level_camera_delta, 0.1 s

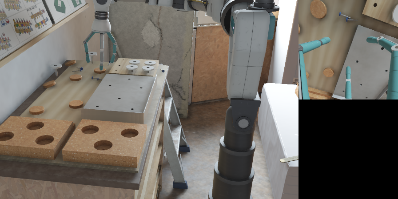R -213 562 1573, -6 100 0, 94 6 -34, 109, tips 0 -61 200, 53 31 200, -53 31 200. Base. Camera 690, 1 43 90, 100 -1 0

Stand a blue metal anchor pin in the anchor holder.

R473549546502480503480t500511500i490494500m510494500 B500500500
